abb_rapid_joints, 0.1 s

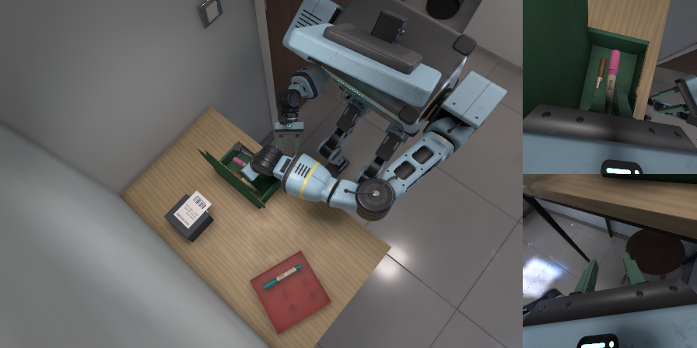R joints -11 2 3 137 43 -58 130, 321 -158 745, 62 53 -57, 65 -76 0, 44. L joints 116 -1 -94 77 -91 58 -11, 507 -174 909, 9 -46 -88, -100 -3 -8, 14. Torso joints 397. Base. Camera 728 247 2040, -19 -31 -93, -68 73 -10
T_ROB_R: MoveAbsJ [-10.7,1.8,2.9,136.7,42.9,-58.2,129.7], vmax, fine, tool0;
T_ROB_R: g_MoveTo 44.4;
T_ROB_L: MoveAbsJ [115.6,-1.0,-93.7,77.4,-90.6,57.8,-11.2], vmax, fine, tool0;
T_ROB_L: g_MoveTo 14.2;
Set_torso [396.5];
Set_base [0.0,0.0,0.0];

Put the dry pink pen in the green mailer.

T_ROB_L: MoveAbsJ [113.5,-1.8,-94.9,76.0,-92.0,56.3,-11.6], vmax, fine, tool0;
T_ROB_L: g_MoveTo 11.8;
Set_base [-0.1,-0.1,0.0];
